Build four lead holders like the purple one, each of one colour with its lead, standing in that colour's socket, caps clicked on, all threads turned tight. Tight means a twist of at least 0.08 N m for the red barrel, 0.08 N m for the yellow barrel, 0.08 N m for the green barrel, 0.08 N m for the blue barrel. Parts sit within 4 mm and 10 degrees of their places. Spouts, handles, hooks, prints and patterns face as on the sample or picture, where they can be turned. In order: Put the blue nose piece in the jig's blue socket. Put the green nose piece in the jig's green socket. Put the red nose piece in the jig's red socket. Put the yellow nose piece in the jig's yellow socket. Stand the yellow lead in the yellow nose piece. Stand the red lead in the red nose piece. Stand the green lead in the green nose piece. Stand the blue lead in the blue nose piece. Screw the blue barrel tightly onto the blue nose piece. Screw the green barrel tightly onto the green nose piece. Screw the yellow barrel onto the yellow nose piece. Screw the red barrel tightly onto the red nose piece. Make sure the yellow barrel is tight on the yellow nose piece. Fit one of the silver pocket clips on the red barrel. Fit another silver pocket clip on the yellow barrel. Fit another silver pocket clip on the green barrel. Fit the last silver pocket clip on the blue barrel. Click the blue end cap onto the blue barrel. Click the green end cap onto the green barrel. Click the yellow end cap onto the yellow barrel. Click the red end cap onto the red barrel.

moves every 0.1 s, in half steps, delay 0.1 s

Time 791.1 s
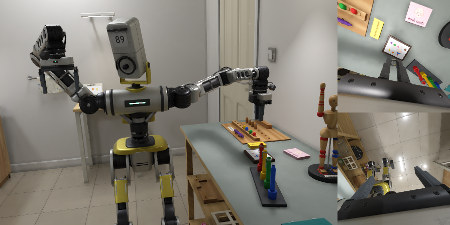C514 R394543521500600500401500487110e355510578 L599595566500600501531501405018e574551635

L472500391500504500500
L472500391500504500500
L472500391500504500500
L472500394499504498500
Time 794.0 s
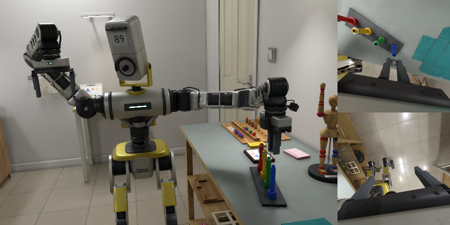C514 R396543501500600500401500487110e358510558 L583594472500600500523500403018e580564540

hold
L500508500
L500514500
L500514500
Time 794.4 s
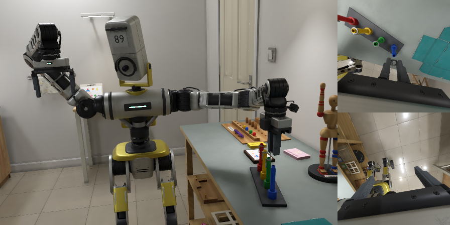C514 R396543501500600500401500487110e358510558 L583596472500600500523500403018e581564540

L500510497
hold
L500502500
hold
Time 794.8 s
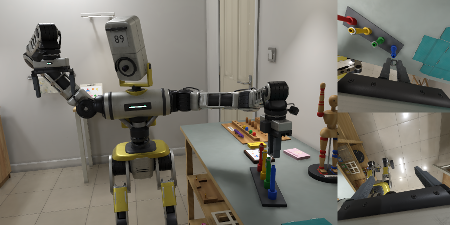C514 R396543501500600500401500487110e358510558 L583597472500600500523500403018e581565540

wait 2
L500518500
L500536500
L500542500
L500540500
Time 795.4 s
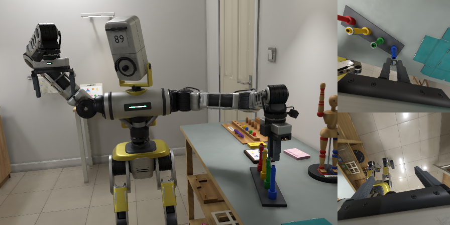C514 R396543501500600500401500487110e358510558 L583601472500600500523500403018e581566541

L500532500
L500524500
L500520500500502500500
L501524502
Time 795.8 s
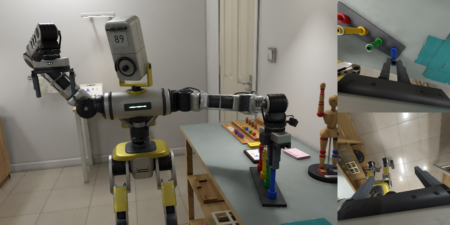C514 R396543501500600500401500487110e358510558 L583608471500600499523499403018e582569542

L501520502
hold
hold
hold
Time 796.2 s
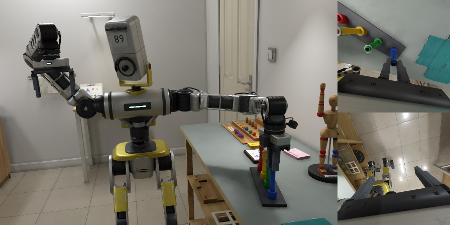C514 R396543501500600500401500487110e358510558 L583609472500600499522499402018e582569543

L500506500
L500502500503500500511
hold
L500500500
hold
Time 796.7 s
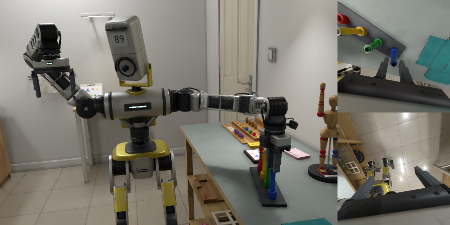C514 R396543501500600500401500487110e358510558 L583610472500600500522500402029e582569542

hold
hold
L500484500498498501500
L503470503500496500500
L511468517500490500500
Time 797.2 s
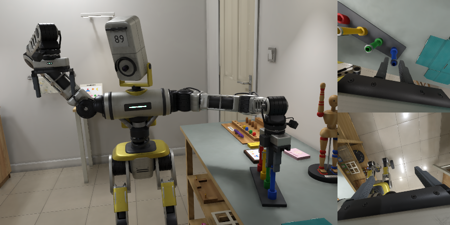C514 R396543501500600500401500487110e358510558 L583608472500600500522500403029e582569542

L519476533500482500500
L535484562500478500500
L547492586500478500500
L553500596500480500500
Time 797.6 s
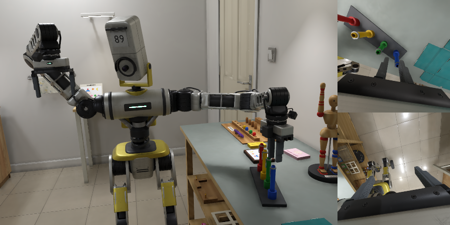C514 R396543501500600500401500487110e358510558 L587603479500600500533500406029e585567549

L556506596500484500500
L555510595501488502500
L553512596501488502500
L553512596500486500500
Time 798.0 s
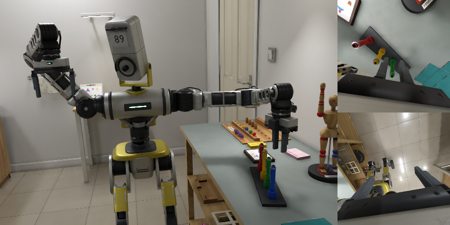C514 R396543501500600500401500487110e358510558 L599604500500600500545500411029e590568569

L553514596500486500500
L553516596500486500500
L552520595501484502500
L550522596503482500500e485496570
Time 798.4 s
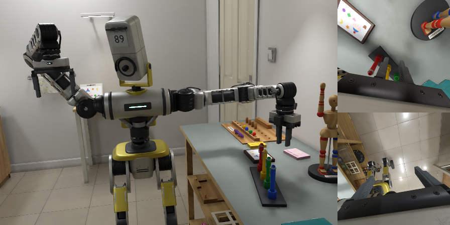C514 R396543501500600500401500487110e358510558 L611607521500600499554499416029e589566589

L549524594502482499500e481498565
L547528596500482500500e476498566
L544532598500482500500
L542536595500480500500
